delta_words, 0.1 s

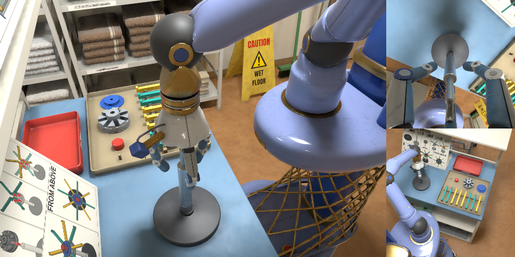R -27 425 371, -1 100 0, -29 0 96, 57, tips 0 -38 146, 32 17 147, -31 19 147. Base. Camera 585, -1 66 75, 100 2 0

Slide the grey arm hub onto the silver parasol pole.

R right 0 open 4t500499500i502502500m498501500 B500500500
